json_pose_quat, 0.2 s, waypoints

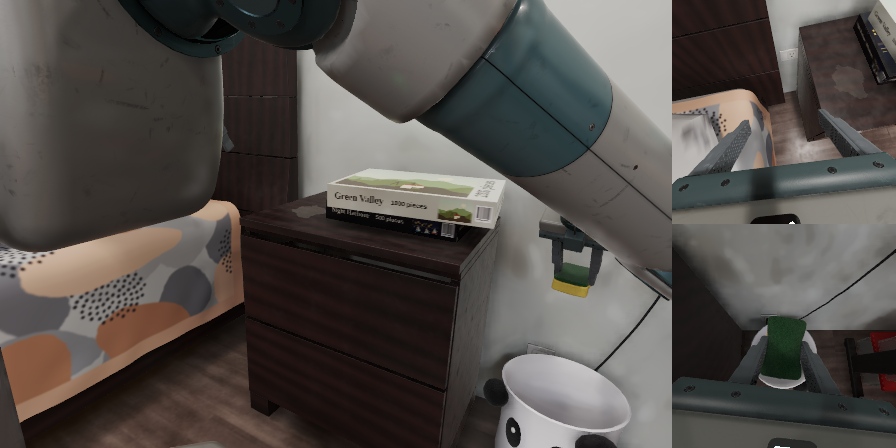R 804 -427 537, 53 -8 -85, -15 -99 0, 52. L 597 433 771, 54 -3 -84, -5 -100 0, 113. Camera -134 -397 874, 82 50 -29, 52 -85 2
{"right": {"position": [0.804, -0.427, 0.537], "rotation": [0.020, 0.958, -0.072, 0.277], "gripper": 0.052}, "left": {"position": [0.597, 0.433, 0.771], "rotation": [0.008, 0.959, -0.024, 0.284], "gripper": 0.113}}

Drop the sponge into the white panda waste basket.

{"right": {"position": [0.805, -0.434, 0.460], "rotation": [0.029, 0.954, -0.101, 0.280], "gripper": 0.051}}
